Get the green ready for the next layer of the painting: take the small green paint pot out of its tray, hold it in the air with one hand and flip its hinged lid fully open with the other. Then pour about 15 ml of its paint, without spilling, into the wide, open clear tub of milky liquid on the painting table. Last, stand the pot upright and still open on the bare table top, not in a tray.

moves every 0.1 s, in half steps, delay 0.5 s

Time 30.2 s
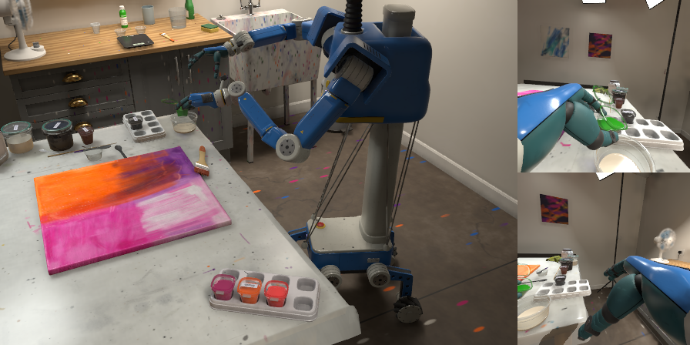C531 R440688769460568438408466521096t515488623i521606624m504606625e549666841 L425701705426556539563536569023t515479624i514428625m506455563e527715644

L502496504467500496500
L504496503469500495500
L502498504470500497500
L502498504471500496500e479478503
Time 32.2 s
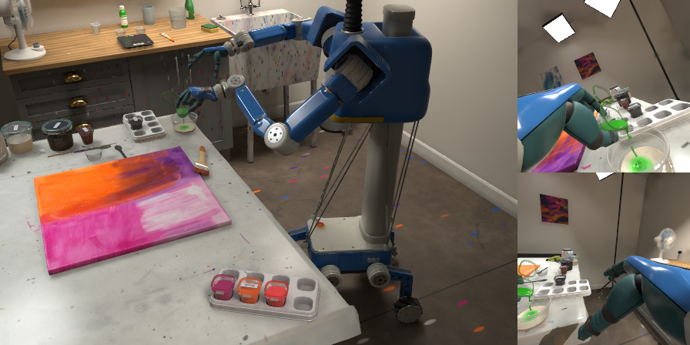C531 R440688769460568438408466521096t515488623i521606624m504606625e549666841 L425702706431572504567561543023t515479624i514428625m506455563e517706645

L503496496501500502500
L503496496507500501500
L504496494514500502500
L504496494524500504500
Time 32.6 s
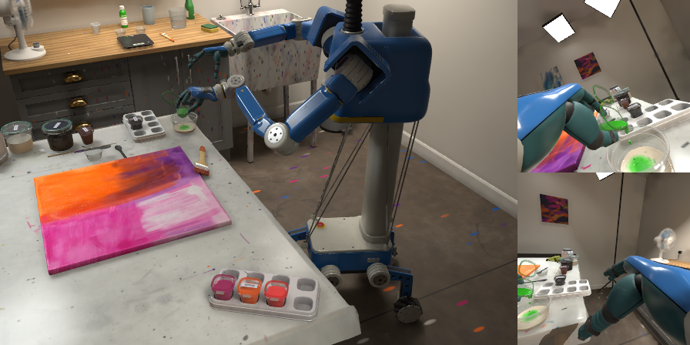C531 R440688769460568438408466521096t515488623i521606624m504606625e549666841 L425702706431572504567561543023t515479624i514428625m506455563e517706645

L503494492533500504500
L503494492538500506500e519518493
L504496489538500506500
L504498489538500506500
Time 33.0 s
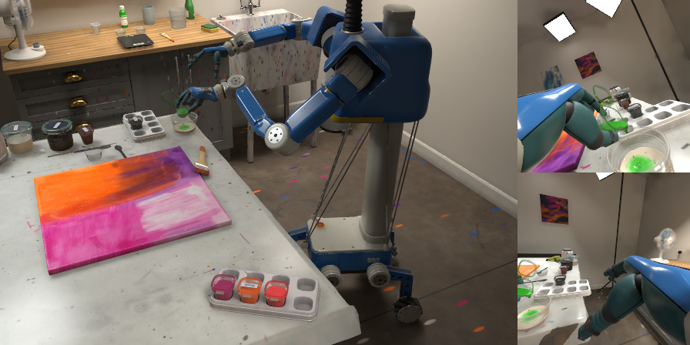C531 R440688769460568438408466521096t515488623i521606624m504606625e549666841 L425702706430571508566560545023t515479624i514428625m506455563e518707645

L504498494536500505500
L503498496529500504500
L503498496517500503500
L501496497510500502500
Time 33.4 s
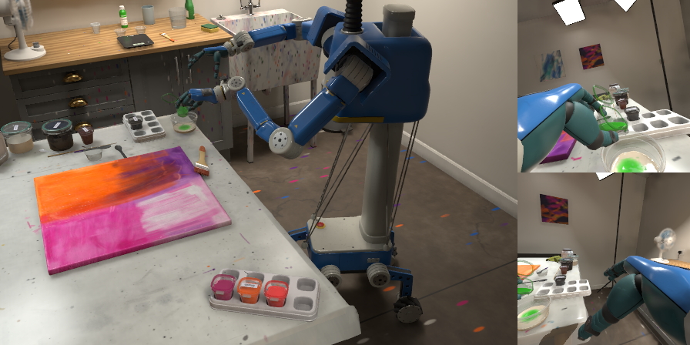C531 R440688769460568438408466521096t515488623i521606624m504606625e549666841 L425701705428565524564549559023t515479624i514428625m506455563e522711643

hold
hold
L504498498
hold
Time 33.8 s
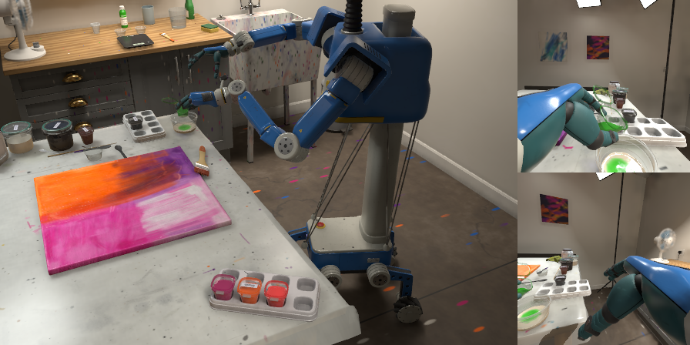C531 R440688769460568438408466521096t515488623i521606624m504606625e549666841 L425701705427557537563538567023t515479624i514428625m506455563e526714643

hold
hold
hold
hold
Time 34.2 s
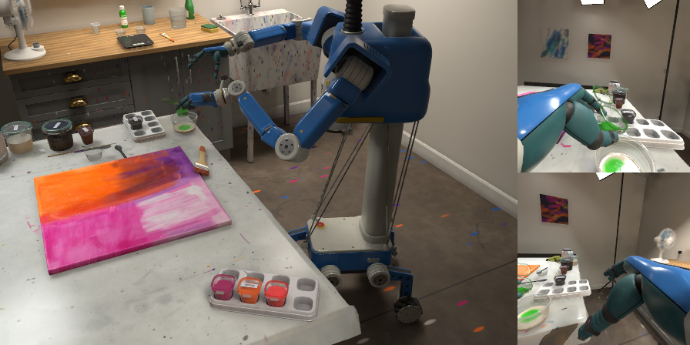C531 R440688769460568438408466521096t515488623i521606624m504606625e549666841 L425701705427557538563537568023t515479624i514428625m506455563e526715644

hold
hold
hold
hold
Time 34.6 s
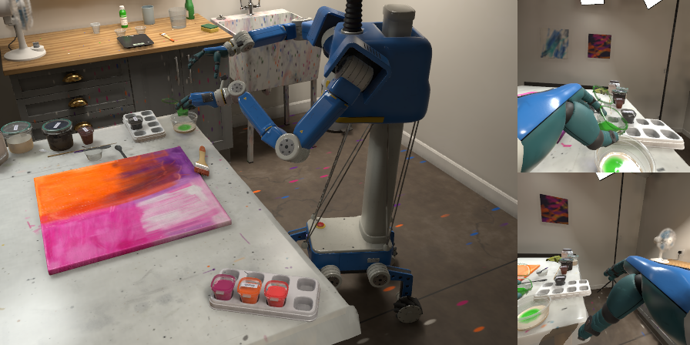C531 R440688769460568438408466521096t515488623i521606624m504606625e549666841 L425701705427557537563537568023t515479624i514428625m506455563e526715644

hold
hold
hold
hold
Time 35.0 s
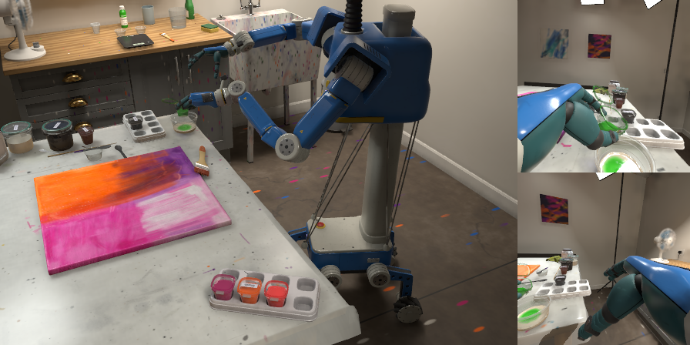C531 R440688769460568438408466521096t515488623i521606624m504606625e549666841 L425701705427557537563537568023t515479624i514428625m506455563e526715644

hold
hold
hold
hold
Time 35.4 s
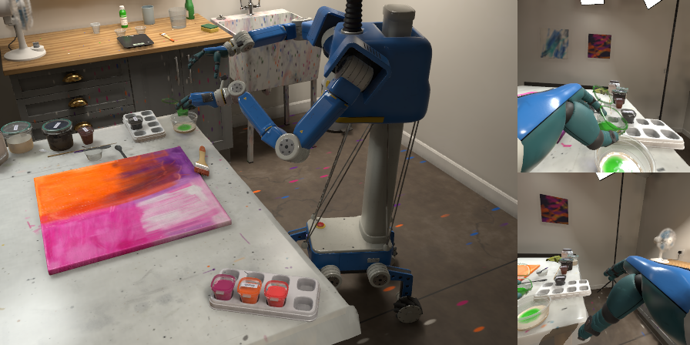C531 R440688769460568438408466521096t515488623i521606624m504606625e549666841 L425701705427557537563537568023t515479624i514428625m506455563e526715644

hold
hold
hold
hold
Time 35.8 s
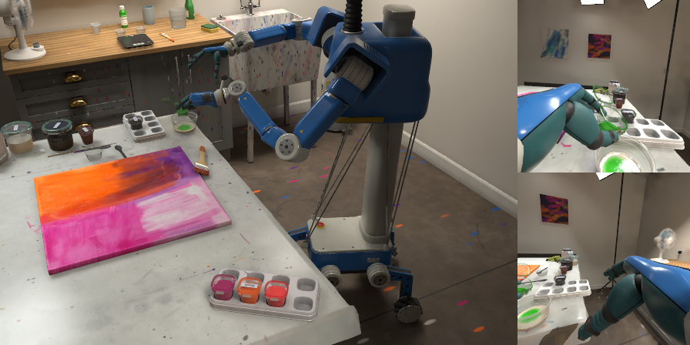C531 R440688769460568438408466521096t515488623i521606624m504606625e549666841 L425701705427557537563537568023t515479624i514428625m506455563e526715644

hold
hold
hold
L503498496504496503500
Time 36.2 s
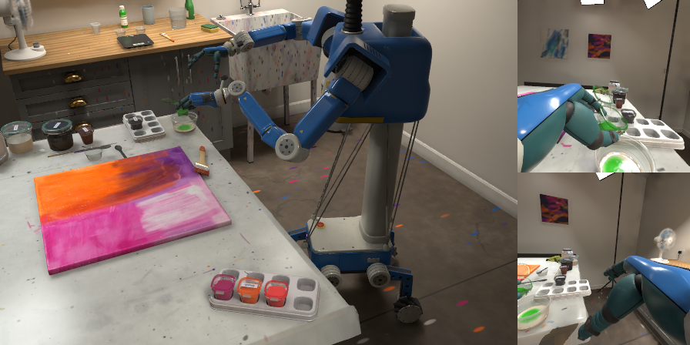C531 R440688769460568438408466521096t515488623i521606624m504606625e549666841 L425701705427557537563537568023t515479624i514428625m506455563e526715644

L505498496508492503500e501502506
L506498495516486506500e499500507
L506498495522480509500e496498506
L508500494528476511500e496498511
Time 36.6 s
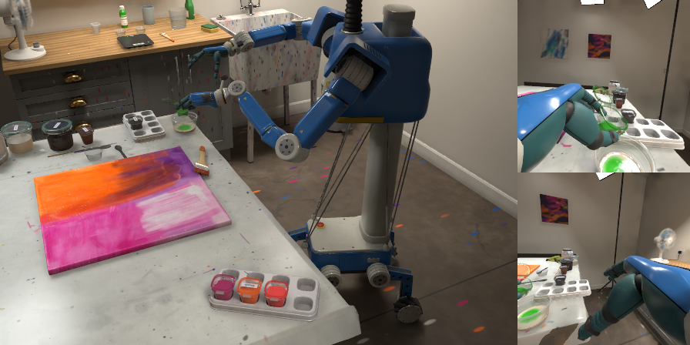C531 R440688769460568438408466521096t515488623i521606624m504606625e549666841 L425701705427557537563537568023t515479624i514428625m506455563e526715644

L509500491529476510500e503504521
L513500480529476510500e513512523
L516502468529474510500
L518502456528474511500
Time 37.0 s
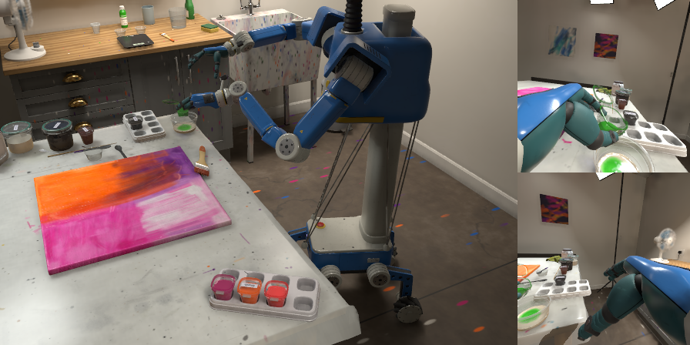C531 R440688769460568438408466521096t515488623i521606624m504606625e549666841 L426701705423552536557533575023t515479624i514428625m506455563e527715644

L520504446528474511500
L523514438524478508500
L524522435519482507500e534520479
L521536439512490506500
